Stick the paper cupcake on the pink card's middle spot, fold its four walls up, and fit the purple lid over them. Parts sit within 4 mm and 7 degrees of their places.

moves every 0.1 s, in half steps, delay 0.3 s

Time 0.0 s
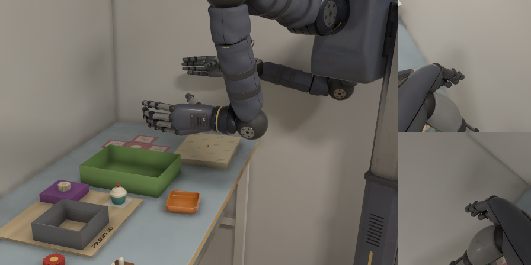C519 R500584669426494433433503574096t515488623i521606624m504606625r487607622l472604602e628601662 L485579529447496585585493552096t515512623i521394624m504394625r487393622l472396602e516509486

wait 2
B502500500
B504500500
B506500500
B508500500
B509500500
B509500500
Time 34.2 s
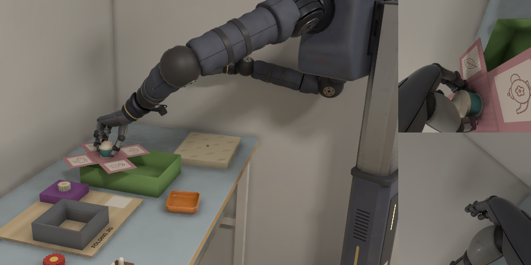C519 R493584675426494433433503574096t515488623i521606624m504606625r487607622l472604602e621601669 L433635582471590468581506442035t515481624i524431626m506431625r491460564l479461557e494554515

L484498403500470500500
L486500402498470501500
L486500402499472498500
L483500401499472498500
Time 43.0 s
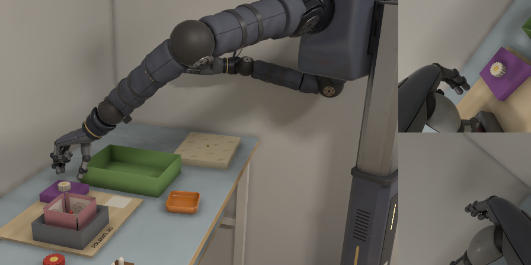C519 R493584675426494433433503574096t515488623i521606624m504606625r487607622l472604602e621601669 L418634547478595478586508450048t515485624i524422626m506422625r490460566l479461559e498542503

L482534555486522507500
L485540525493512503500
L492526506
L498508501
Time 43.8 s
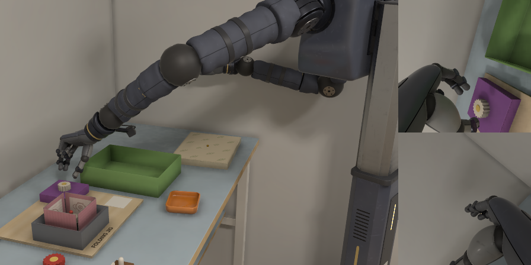C519 R493584675426494433433503574096t515488623i521606624m504606625r487607622l472604602e621601669 L412642565464588470571505430048t515485624i524422626m506422625r490460566l479461559e493554517

L484538485
L484542485
L486534489
L492518493
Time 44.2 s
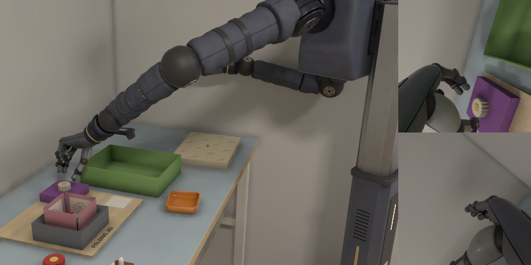C519 R493584675426494433433503574096t515488623i521606624m504606625r487607622l472604602e621601669 L410646564464588470571505430048t515485624i524422626m506422625r490460566l479461559e493557519

hold
L500500500
hold
hold
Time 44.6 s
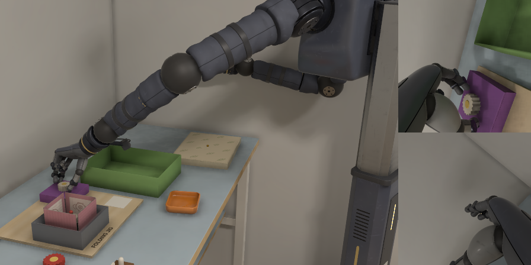C519 R493584675426494433433503574096t515488623i521606624m504606625r487607622l472604602e621601669 L408651562464588470571505430048t515485624i524422626m506422625r490460566l479461559e493560522

Lt500495500i500505500m500504500
Lt500494500m500505500
Li500505500m500505500
Lt500496500i500506500m500505500
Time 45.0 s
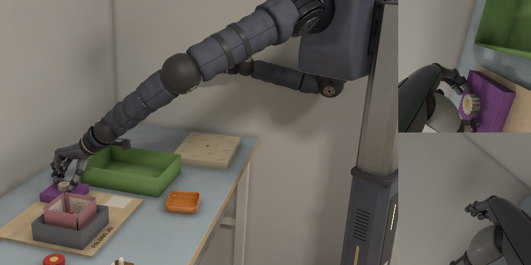C519 R493584675426494433433503574096t515488623i521606624m504606625r487607622l472604602e621601669 L408651562464588470571505430047t515484624i524423626m506422625r490460566l479461559e493561522

Lt500497500i500506500m500505500
Lt500497500i500506500m500505500
Lt500497500i500506500m500505500
Lt500501500i500501500m500505500
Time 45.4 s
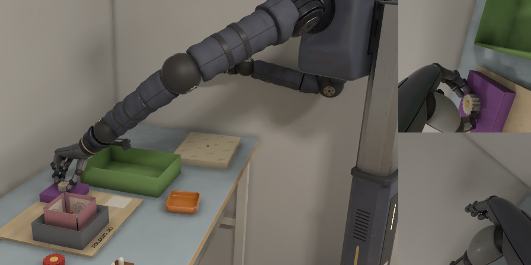C519 R493584675426494433433503574096t515488623i521606624m504606625r487607622l472604602e621601669 L408651562464588470571505430034t515478624i524430626m506429625r490460566l479461559e493561522

Lm500505500
Lt500499500i500503499m500501500
Lt501494499i500504499r500500498l500500499
Ll500500498
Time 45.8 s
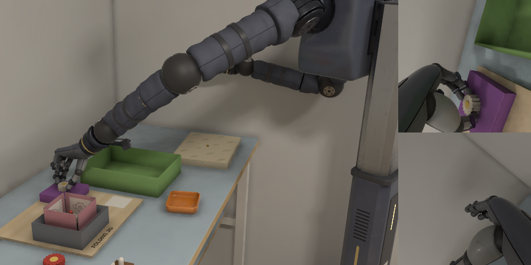C519 R493584675426494433433503574096t515488623i521606624m504606625r487607622l472604602e621601669 L408651562464588470571505430031t515479624i524433626m506434626r490460566l479461559e493561522

L500496500r500500497
L500476500m500501499l501499498
L500452500r500499498
L501432497
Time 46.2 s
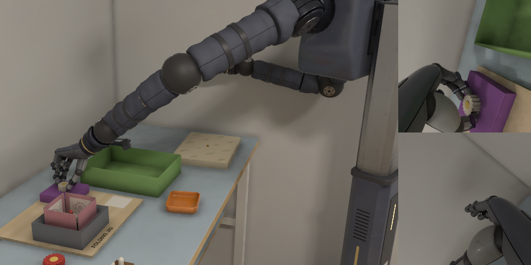C519 R493584675426494433433503574096t515488623i521606624m504606625r487607622l472604602e621601669 L408651562464588470571505430029t515478624i524434625m506434626r490460564l478461558e493560522

L505424493
L509424478
L515434462
L521452443
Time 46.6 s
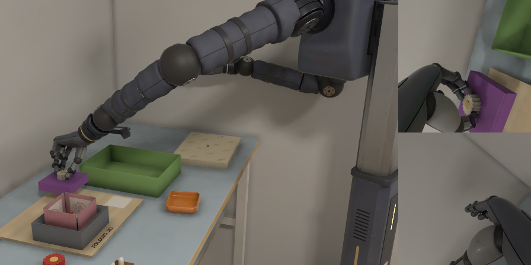C519 R493584675426494433433503574096t515488623i521606624m504606625r487607622l472604602e621601669 L408638561464588470571506430029t515478624i524434626m506434625r490459562l479460556e493551515

L527472427
L530488419
L531498418
L531502418
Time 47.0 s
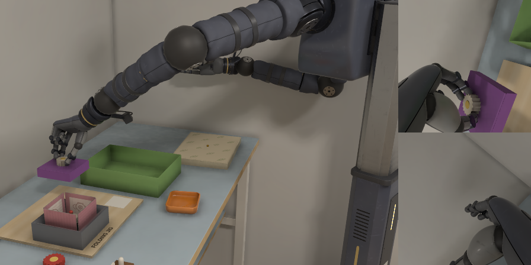C519 R493584675426494433433503574096t515488623i521606624m504606625r487607622l472604602e621601669 L413627549464588470571506430029t515478624i524434626m506434625r490459562l479460556e498541503

L530504419
L531504418
L531502421
L525502432
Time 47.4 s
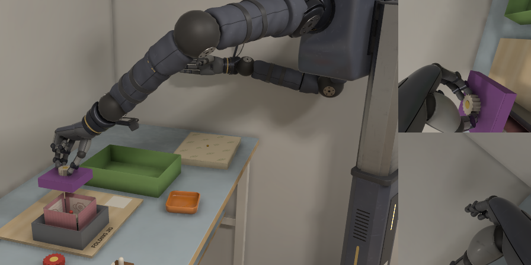C519 R493584675426494433433503574096t515488623i521606624m504606625r487607622l472604602e621601669 L419627531464588470571506430029t515478624i524434626m506434625r490459562l479460556e503532495

L519502451
L509500473
hold
hold
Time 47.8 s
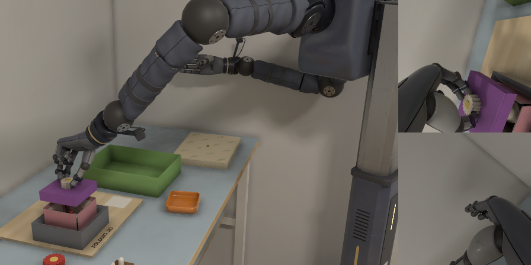C519 R493584675426494433433503574096t515488623i521606624m504606625r487607622l472604602e621601669 L425627517464588470571505430029t515478624i524434626m506434625r490459562l479460556e507526492

hold
L501514502502498499500t500495500i499504500r500500499l500500499
L501528502504498498500
L500530500i499504499r500499498
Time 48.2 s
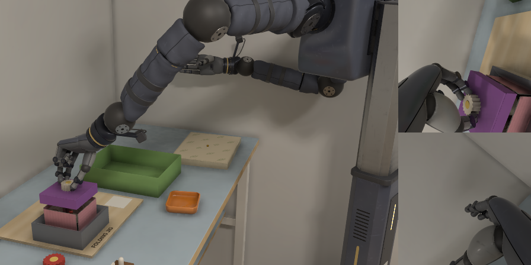C519 R493584675426494433433503574096t515488623i521606624m504606625r487607622l472604602e621601669 L425627516464588470571505430029t515478624i524434626m506434625r490459562l479460556e507525492

L499524498l500500499
L501522502
L502520499
L503516501
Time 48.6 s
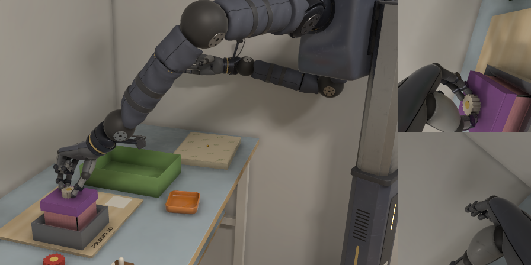C519 R493584675426494433433503574096t515488623i521606624m504606625r487607622l472604602e621601669 L425633516465589471572506431029t515478625i524434626m506434625r490459561l479460555e505530493

L500512500
hold
hold
hold
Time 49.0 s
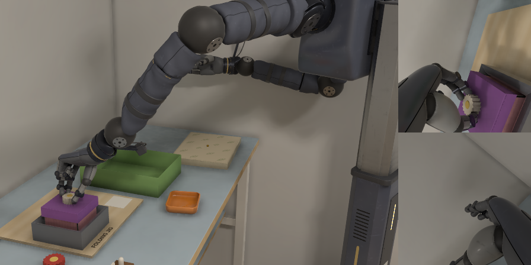C519 R493584675426494433433503574096t515488623i521606624m504606625r487607622l472604602e621601669 L425637516465589471572506431029t515478625i524434626m506434625r490458560l479460555e504532494

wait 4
L500500500
L500490500
L500478500
L500468500
L500466500
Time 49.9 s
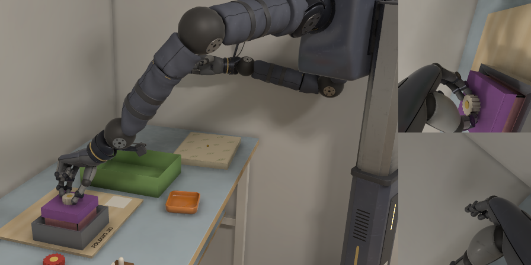C519 R493584675426494433433503574096t515488623i521606624m504606625r487607622l472604602e621601669 L425636516465589471572506431029t514478625i524434626m506434625r490458560l479460555e504532494

L500468500
L501472502
L500484500
L500494500
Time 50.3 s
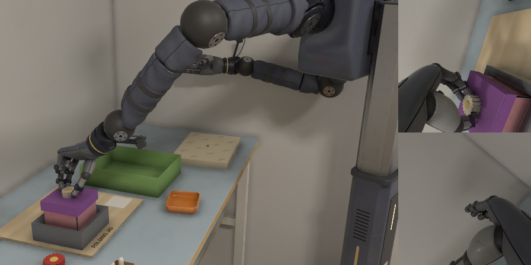C519 R493584675426494433433503574096t515488623i521606624m504606625r487607622l472604602e621601669 L425630516465589471572506431029t515478625i524434626m506434625r490458560l479460555e506527492

hold
hold
hold
L500514500
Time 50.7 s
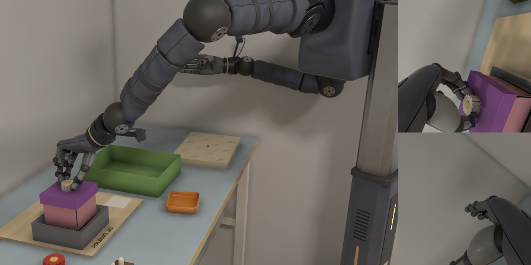C519 R493584675426494433433503574096t515488623i521606624m504606625r487607622l472604602e621601669 L425627516465589471572506431029t515478625i524434626m506434625r490458560l479460555e507525491

L500530500
L501536502t502495499
L500532500
L500526500
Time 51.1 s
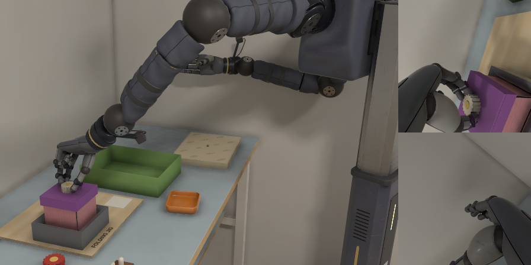C519 R493584675426494433433503574096t515488623i521606624m504606625r487607622l472604602e621601669 L425630516465589471572506431029t515478625i524434626m506434625r490458560l479460555e506528492

L502518499
L502508499
hold
hold
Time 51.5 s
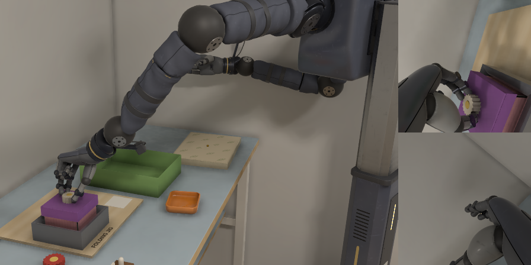C519 R493584675426494433433503574096t515488623i521606624m504606625r487607622l472604602e621601669 L425636516465589471572506431029t515478625i524434626m506434625r490458560l479460555e504532494

L500502500t501496499i500503499
Lt500499500i500501500m500500501
Lt500501500i500499500m500499500
Lt500502500i500498500m500498500
Lt500503500i500496500m500496500
Lt500504500i500495500m500495500
Lt500505500i500488500m500491500r500500502l500500502
Lt500503500i500488500r500502503l500501503
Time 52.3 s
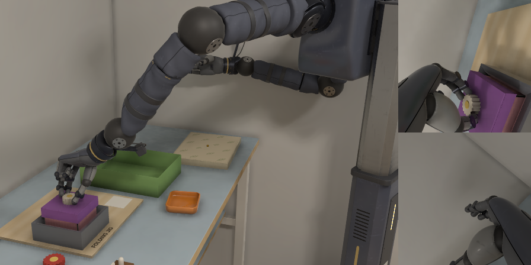C519 R493584675426494433433503574096t515488623i521606624m504606625r487607622l472604602e621601669 L425637516465589471572506431032t515480625i524433625m506432625r490458560l479460555e504532494

Lr500501504
Li500499500r500501503l501501503
Li500502500
Li500503500r500500502
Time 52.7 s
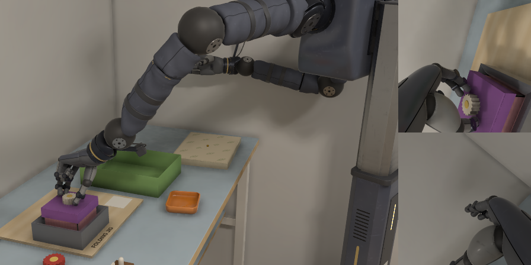C519 R493584675426494433433503574096t515488623i521606624m504606625r487607622l472604602e621601669 L425637516465589471572506431047t515484625i524421625m506424625r490460563l478460557e504532494

L500496500t500499500
L500482500
L501464502
L503448501
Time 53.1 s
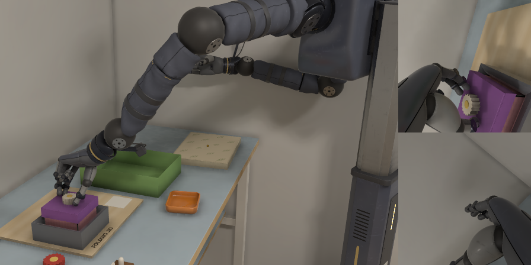C519 R493584675426494433433503574096t515488623i521606624m504606625r487607622l472604602e621601669 L425637516465589471572506431047t515484624i524422625m506423625r490460566l479461559e504532494

L506440504
L511434508
L515430513
L516428515
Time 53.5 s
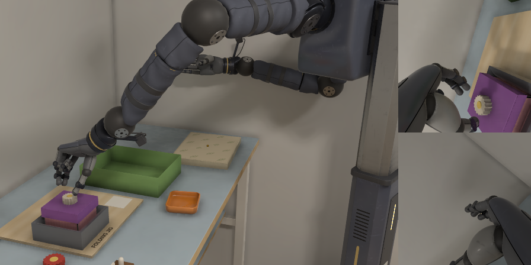C519 R493584675426494433433503574096t515488623i521606624m504606625r487607622l472604602e621601669 L425626516465589471572506431046t515484625i524422625m506423625r490460566l479461559e507525491

L516430515
L512444512
L509460509
L504480505
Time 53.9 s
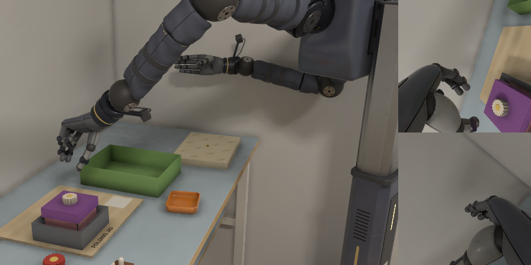C519 R493584675426494433433503574096t515488623i521606624m504606625r487607622l472604602e621601669 L429611519465589471572506431046t515484625i524422625m506423625r490460566l479461559e511511490

hold
L499500498
hold
hold
